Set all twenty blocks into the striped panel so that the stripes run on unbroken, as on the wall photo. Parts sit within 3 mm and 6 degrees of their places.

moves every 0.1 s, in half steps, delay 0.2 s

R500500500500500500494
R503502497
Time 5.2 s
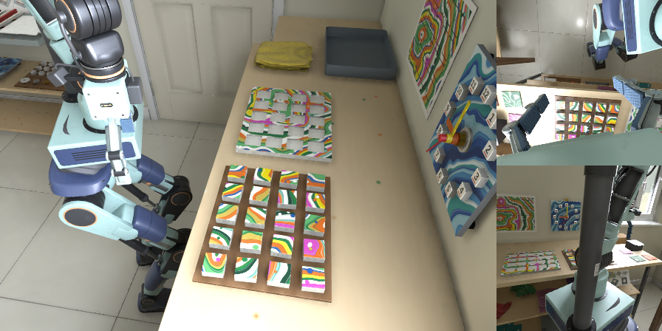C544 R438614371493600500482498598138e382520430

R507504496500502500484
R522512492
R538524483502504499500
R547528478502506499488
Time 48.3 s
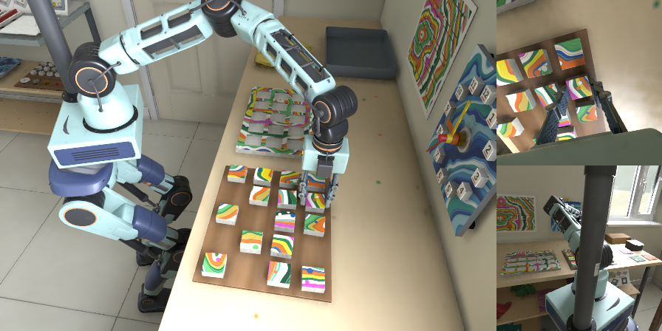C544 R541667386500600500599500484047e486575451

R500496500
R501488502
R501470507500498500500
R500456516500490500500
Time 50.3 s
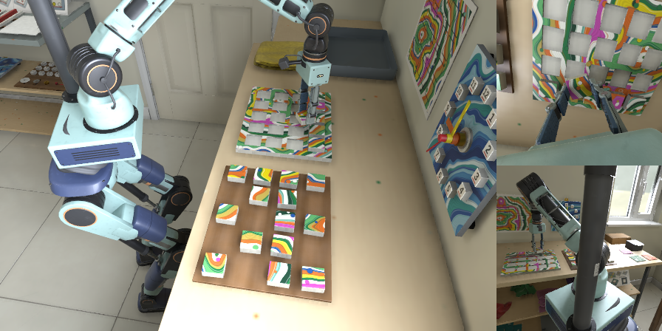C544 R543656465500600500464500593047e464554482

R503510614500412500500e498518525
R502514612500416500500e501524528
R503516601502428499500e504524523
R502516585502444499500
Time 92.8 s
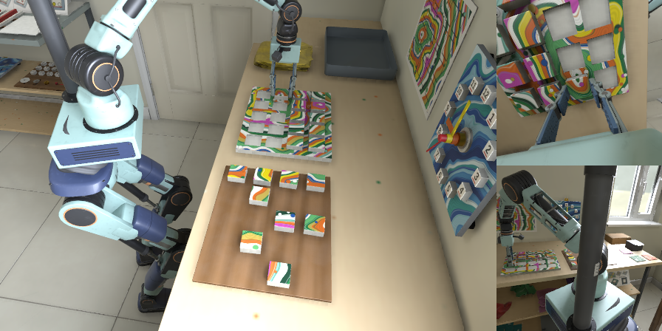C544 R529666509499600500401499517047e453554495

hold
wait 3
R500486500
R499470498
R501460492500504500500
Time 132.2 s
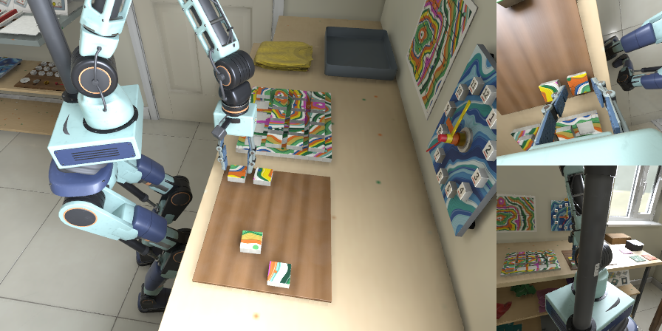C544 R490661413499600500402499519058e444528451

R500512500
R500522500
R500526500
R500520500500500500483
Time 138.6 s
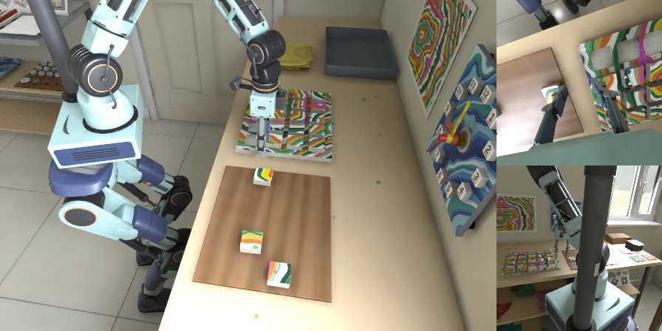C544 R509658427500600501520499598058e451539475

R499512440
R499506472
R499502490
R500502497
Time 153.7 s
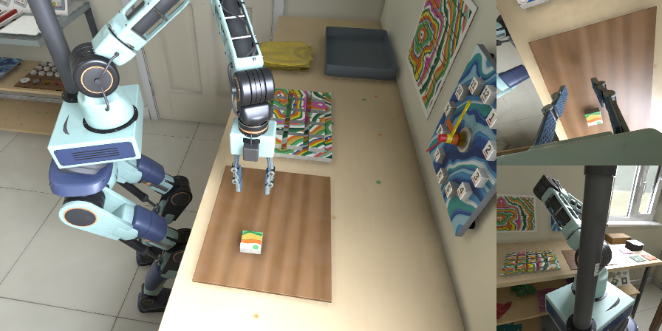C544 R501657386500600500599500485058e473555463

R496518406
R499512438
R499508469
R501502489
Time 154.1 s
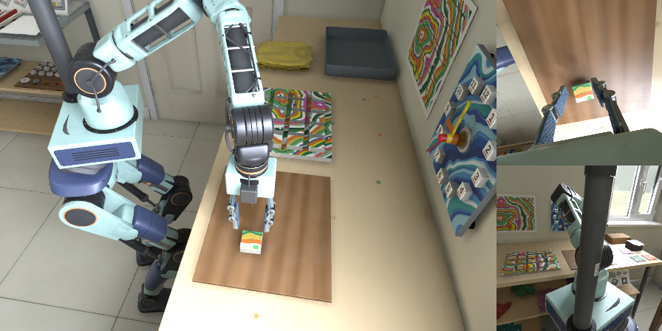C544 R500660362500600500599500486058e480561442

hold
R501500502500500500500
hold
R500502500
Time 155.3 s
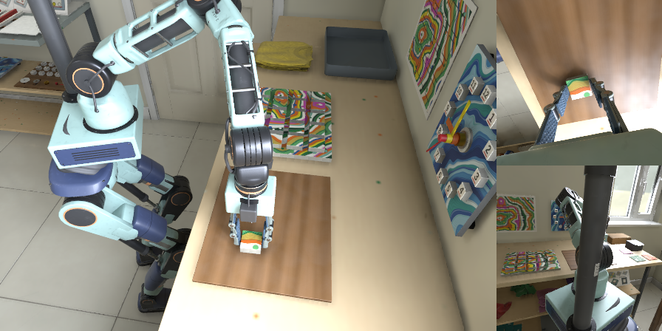C544 R500667357500600500599500486048e481564437

R500502500500500500492
hold
R500496500
R501486502500498500500
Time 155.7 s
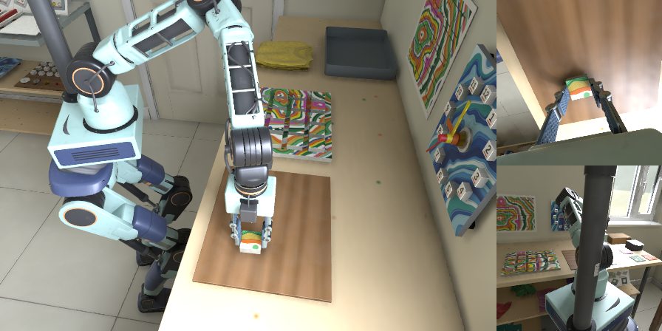C544 R500667357500600500599500486047e481565437

R500468506500496500500
R500456513500490500500e489478520
R501454531500474500500e483470533
R500462552500454500500
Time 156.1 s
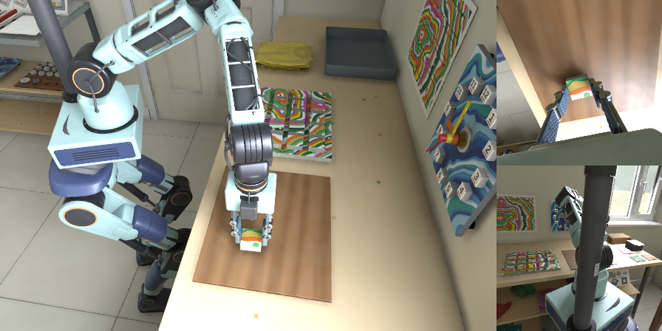C544 R500663358500600500599500488047e480563438

R500476571498434501500
R501490581498420501500
R502498588501414502500e460456548
R501500587501412502500e459460541
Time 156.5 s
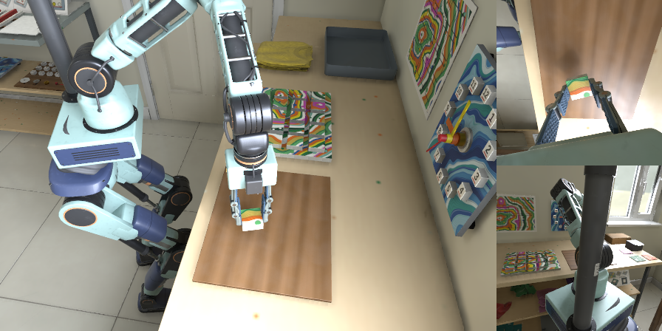C544 R500655368501600500598499520047e475554447

R502500585501412502500e455458536
R502500588500412500500e450458530
R501500587500412500500e448460526
R501500587501410502500e449464520
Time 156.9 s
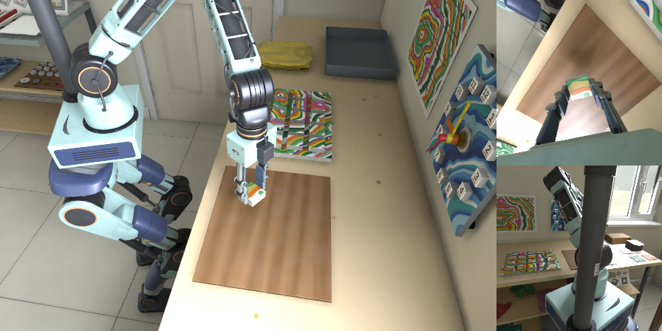C544 R500655387500600500565500576047e465544456

R504500587501410502500e452466515
R502500588501412502500e452468512
R501498589501412502500e454470508
R501498587502412499500e457474505
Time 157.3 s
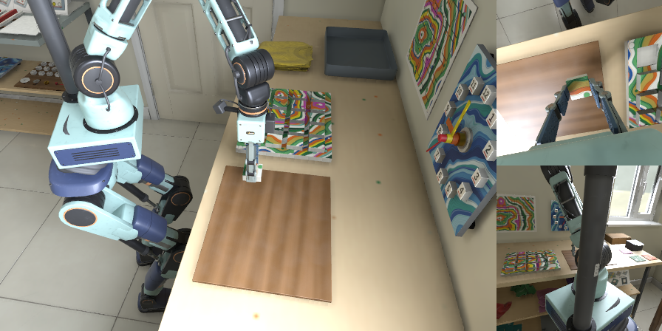C544 R501655406500600500504500600047e454536461

R502502585502412499500
R501504587501414502500
R502508588501414502500
R502512585500416500500
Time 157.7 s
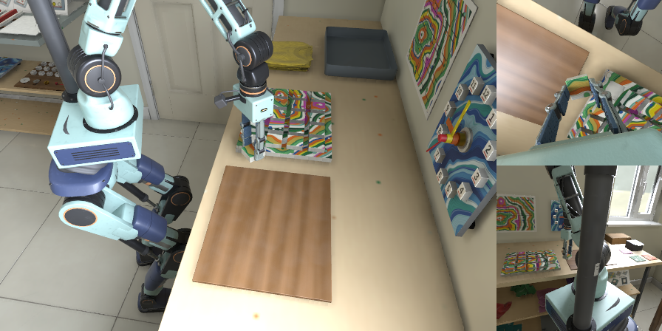C544 R501655425500600500441500581047e445530463

R502516575502428499500
R501516565502444499500e495502512
R500512543500468500500
R501506523500486500500
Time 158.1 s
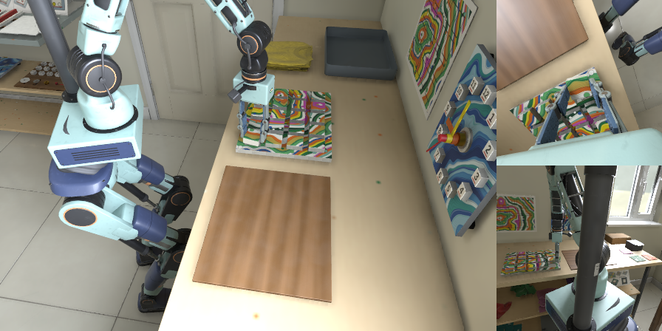C544 R502658443499600499405500532047e441528464

R501502507
hold
hold
R500500500500500500500
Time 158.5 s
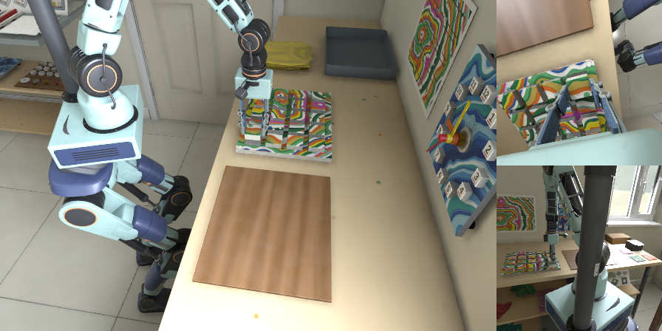C544 R502660449499600499401500517047e441529466

R500502500
R500510500
R499520498
R499526498
R500524500
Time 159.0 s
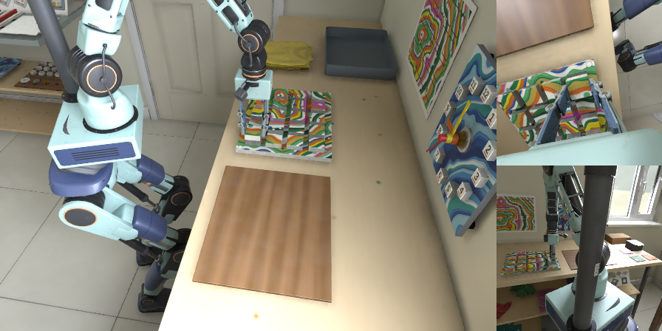C544 R502660449500600500401500517047e441529466

R500516500
R500510500500498500510
R500504500500498500504
hold
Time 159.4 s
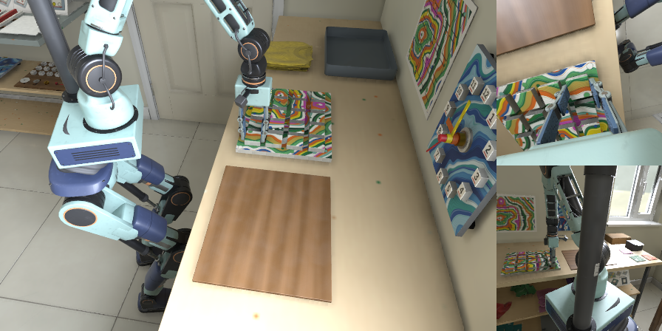C544 R502665448499600500401499517047e445531467

hold
hold
hold
hold
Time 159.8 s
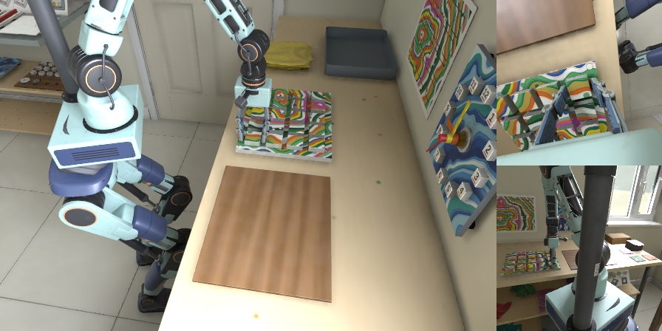C544 R502666449499600500401499516056e445531467

hold
hold
R500488500
R500474500
R498452501
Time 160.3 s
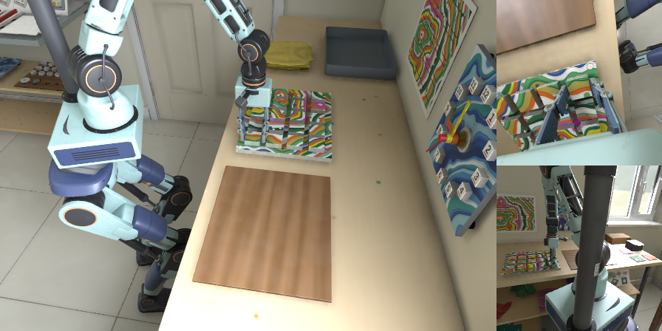C544 R502666448499600500401499516051e445531467

R496434501500500500519
R487422498
R480418496501500502539
R472418498
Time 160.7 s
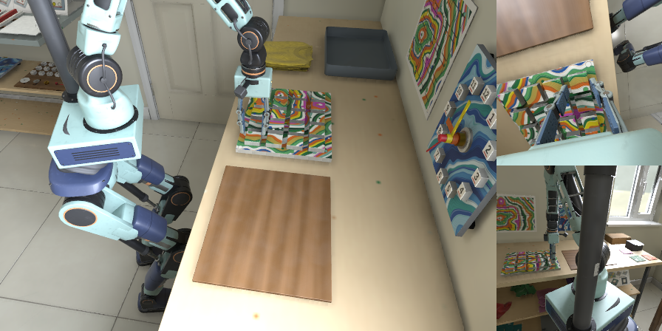C544 R502656449500600500401500516051e438527464

R466418498498500501540
R466426498498502501528
R472436498498500501524
R482460497
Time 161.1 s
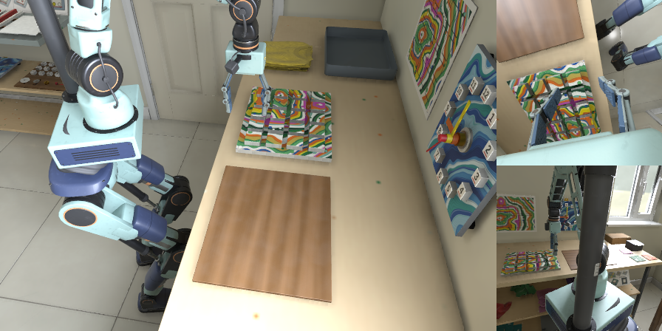C544 R496638448500600500401500516096e423520455

R492480499
R497494500
R498498501501500502500
hold
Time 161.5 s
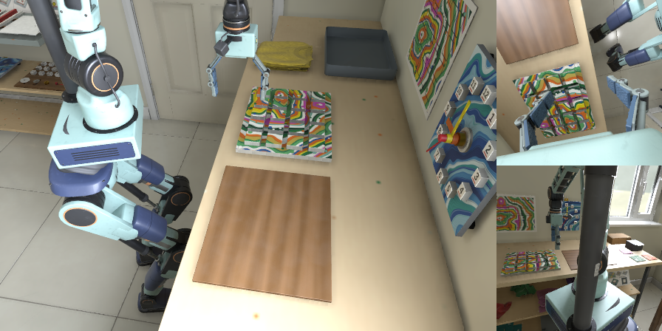C544 R492629448500600499401500516120e414518447

hold
hold
hold
hold
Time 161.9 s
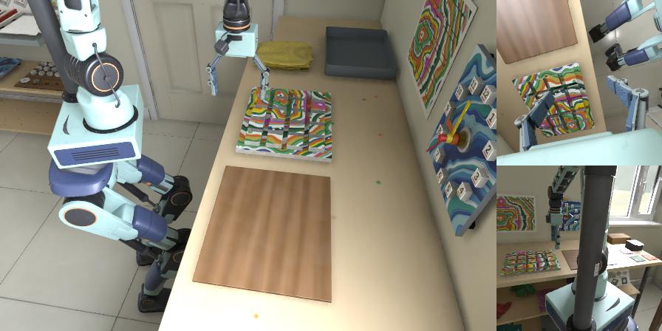C544 R492629448499600500401499516120e414518447

hold
hold
hold
hold
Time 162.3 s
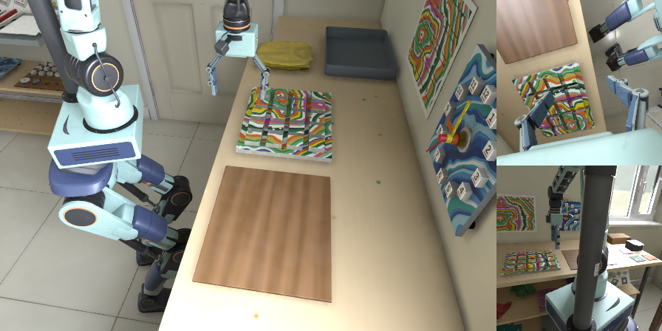C544 R492629448499600500401499516120e414518447

hold
hold
hold
hold
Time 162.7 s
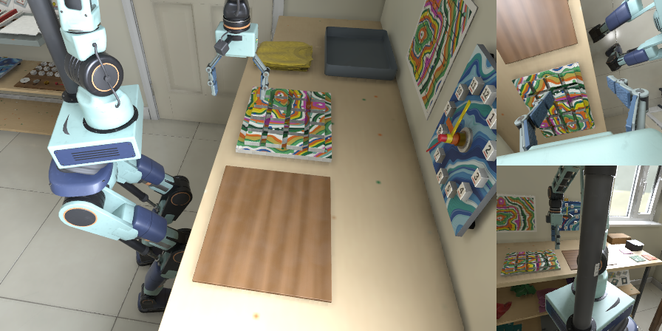C544 R492629448499600500401499516120e414518447

done
